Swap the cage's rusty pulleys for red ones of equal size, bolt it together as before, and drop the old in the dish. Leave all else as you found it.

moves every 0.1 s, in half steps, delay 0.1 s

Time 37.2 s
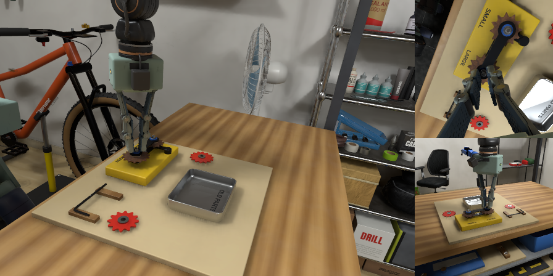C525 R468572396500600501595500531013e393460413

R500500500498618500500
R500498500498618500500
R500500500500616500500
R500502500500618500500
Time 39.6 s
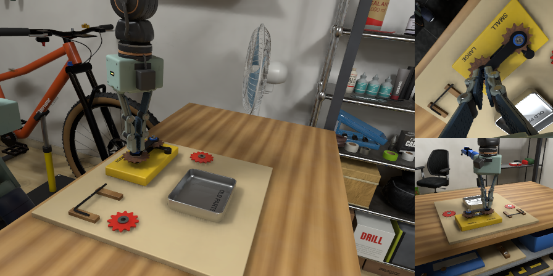C525 R468572396500600500568500573006e393459412

R502502498500382500500
R502502498500384500500
R502502498500384500500
R502502498500384500500
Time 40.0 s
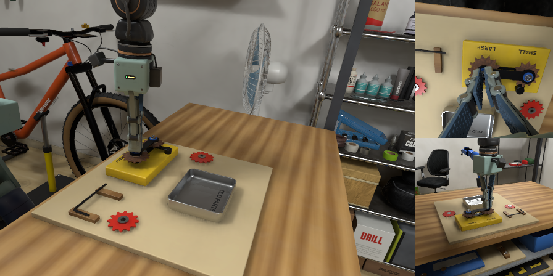C525 R468572396500600500486500599006e392459407

R502502500500380500500
R502502500500382500500
R502502500500382500500
R502502500500382500500
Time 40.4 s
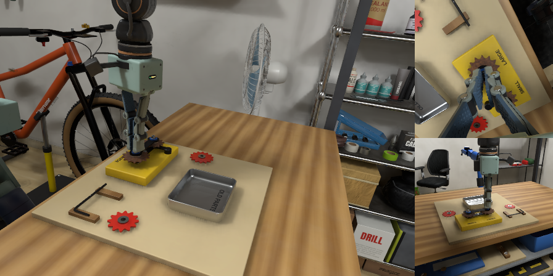C525 R468572396500600500414500550006e391459401

R502502500500384500500
R502502500500384500500
R502502500500382500500e500502482
R500502500500382500500
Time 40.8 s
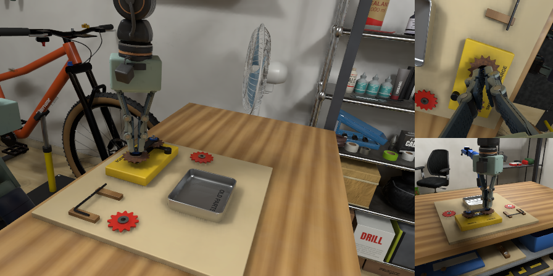C525 R468572396500600500407500464006e391460396

R500502500500382500500
R500502500500386500500
R500502500500406500500
R500502500500434500500
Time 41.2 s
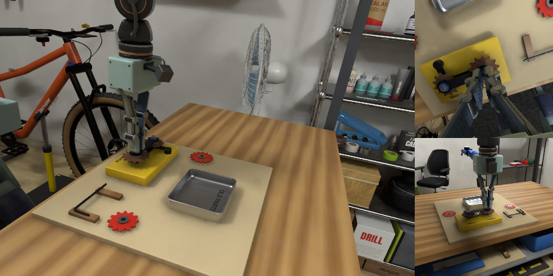C525 R468572396500600500466500406006e390461391

R500502500500464500500
hold
hold
R500500500500526500510
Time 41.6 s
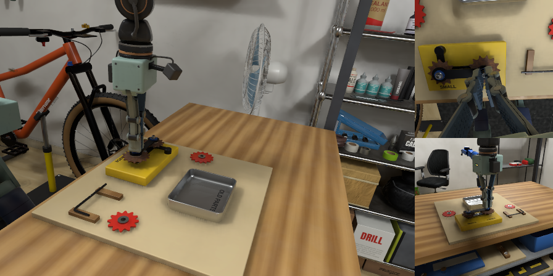C525 R468572396500600500489500401006e390461389

R500498500500554500507
R500498500500582500500
R500500500500606500500
R500500500500616500500
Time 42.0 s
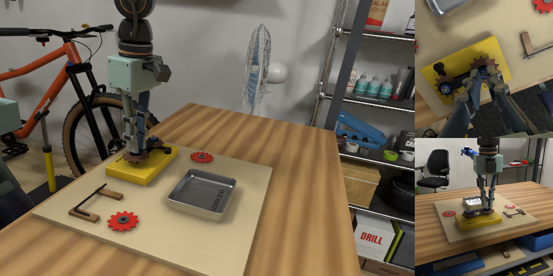C525 R468571396500600500444500417013e390461391

R500500500500618500500
R500500500500618500500
R500500500500618500500
R500500500500616500500
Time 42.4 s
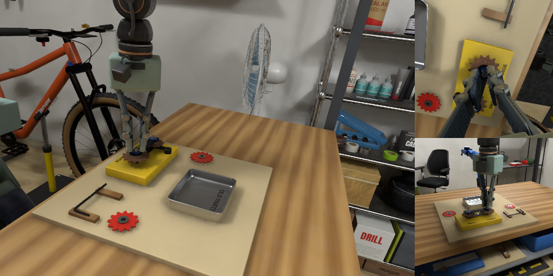C525 R468572396500600500400500492013e391460397

R500500500500616500500
R500500500500618500500
R500500500500618500500
R500500500500618500500
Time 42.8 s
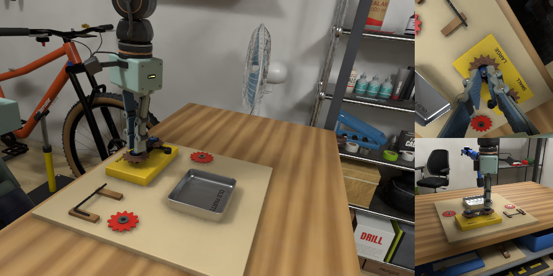C525 R468572396500600500432500573013e391459402

R500500500500618500500
R500500500500618500500
R500500500500616500500
R500500500500616500500
